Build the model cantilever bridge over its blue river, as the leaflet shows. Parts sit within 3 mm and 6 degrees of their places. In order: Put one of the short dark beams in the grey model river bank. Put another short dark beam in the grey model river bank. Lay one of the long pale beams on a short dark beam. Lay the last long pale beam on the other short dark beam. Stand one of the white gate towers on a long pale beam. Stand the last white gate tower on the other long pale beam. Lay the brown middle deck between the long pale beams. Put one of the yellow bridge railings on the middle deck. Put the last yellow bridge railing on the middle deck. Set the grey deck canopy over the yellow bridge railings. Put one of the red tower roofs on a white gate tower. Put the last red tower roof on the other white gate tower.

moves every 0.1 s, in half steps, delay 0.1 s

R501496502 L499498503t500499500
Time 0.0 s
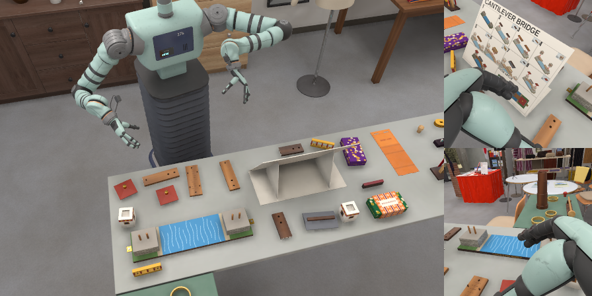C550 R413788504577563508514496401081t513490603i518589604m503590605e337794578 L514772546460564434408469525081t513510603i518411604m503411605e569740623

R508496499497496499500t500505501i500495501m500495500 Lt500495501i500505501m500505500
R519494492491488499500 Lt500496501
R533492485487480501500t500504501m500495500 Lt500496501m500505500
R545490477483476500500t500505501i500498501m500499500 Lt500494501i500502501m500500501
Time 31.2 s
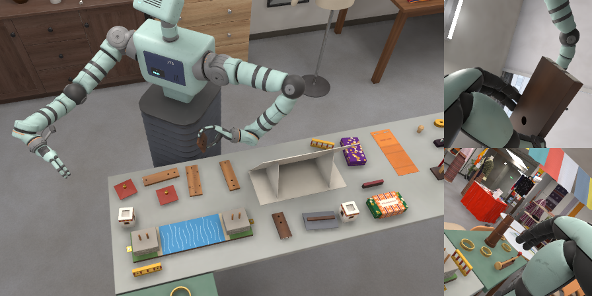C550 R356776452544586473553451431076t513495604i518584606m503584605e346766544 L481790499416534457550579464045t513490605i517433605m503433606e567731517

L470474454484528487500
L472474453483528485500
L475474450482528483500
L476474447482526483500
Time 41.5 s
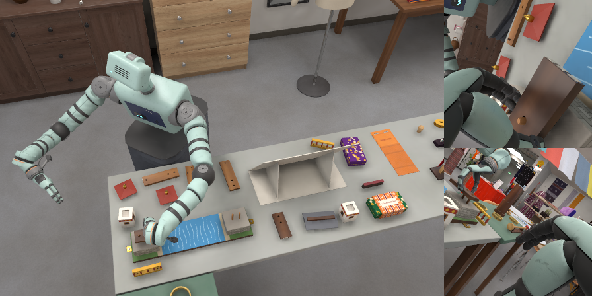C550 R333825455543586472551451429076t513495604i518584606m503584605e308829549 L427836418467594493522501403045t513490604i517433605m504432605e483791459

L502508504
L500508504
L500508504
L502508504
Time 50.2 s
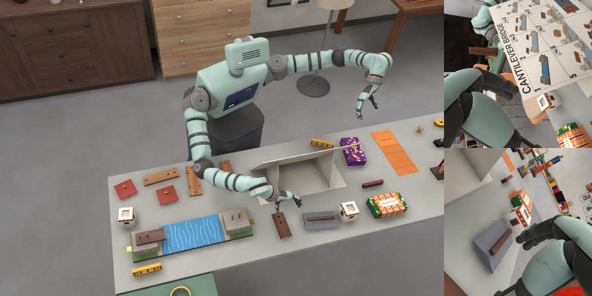C550 R566833444520595477596486524076t513495604i518584606m503584605e480819486 L654776528532585458584494553081t512509604i518413604m504412605e642772617

R483566494483502518500
R488564498491500510500
R494546500495500504500
R498526501
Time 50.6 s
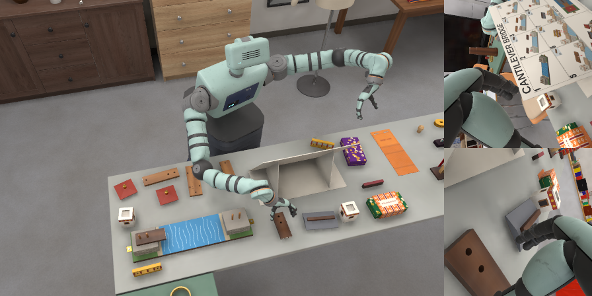C550 R563846442509594467597499524076t513495604i518584606m503584605e479823487 L654776528532585458584494553081t512509604i518413604m504412605e642772617

R498510501
hold
hold
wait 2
R499496503
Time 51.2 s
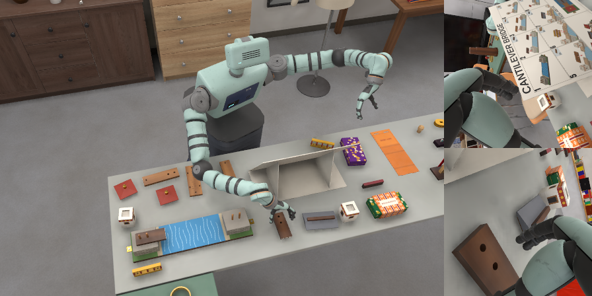C550 R563850442508594466597500524076t513495604i518584606m503584605e479824488 L654776528532585458584494553081t512509604i518413604m504412605e642772617

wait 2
R499508503t500503500i500498500m500497500
R499522503t500509500i500492500m500492500
R499524503t500512500i500489500m500488500
R499520503t500512500i500490500m500488500
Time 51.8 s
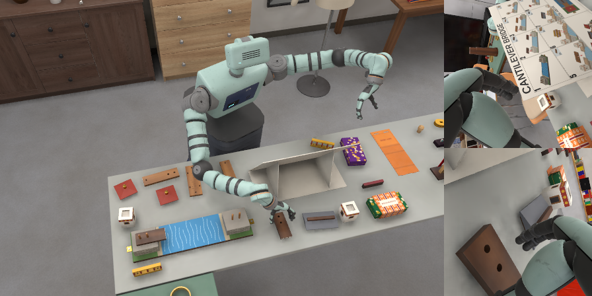C550 R564853442508594466597500524066t513501605i518578606m503579605e479826489 L654776528532585458584494553081t512509604i518413604m504412605e642772617

R498512501t500510500i500490500m500489500
R498506501t500508500i500496500m500498500
Rt501518498i500489499m500495499
R496500502t502529493i500483497m500492498
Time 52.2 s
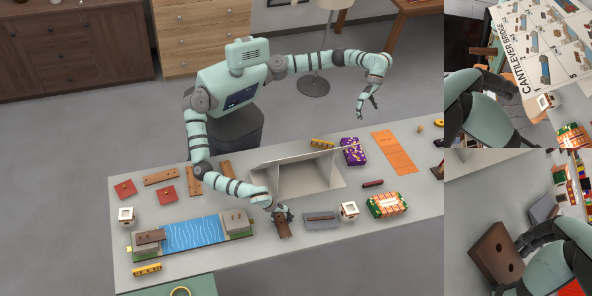C550 R564856442508594466597500524047t513510605i518570606m503570605e479827490 L654776528532585458584494553081t512509604i518413604m504412605e642772617

Rt503530492i499481497m500489498
Rt503531492i499479496m500487498
Rt502528493i499480497
R498498501t502525494i500483497m501489498
Rt502520496i500487498m501492499
Rt501514498i500490499m500494499
R498496501t501510499i500494500m500496500
R498480501t501508499i500495500
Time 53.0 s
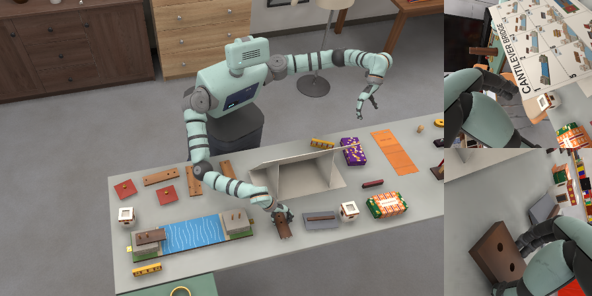C550 R564856442508594466597500524045t513512605i518569605m503569605e479827490 L654776528532585458584494553081t512509604i518413604m504412605e642772616

R497460499
R493434492499506498500t501512498i500492499m500494499
R484416483498514496500t501519497i499487498m500494499
R476416469498522494500i499486498
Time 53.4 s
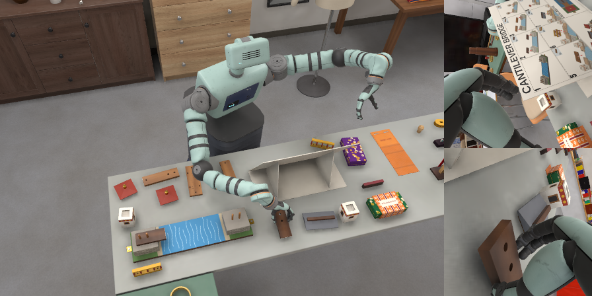C550 R563848441508594466598500522044t513512604i518570606m503567605e479824488 L654776527532585458584494553081t512509604i518413604m504412605e642772616

R472424457498530494500t501519497i499486498m500495499
R470436452497534497500t501517497i500488499
R472446453496534500500t501516498i500489499
R476454456493534505500t501514498i500490499m501496499
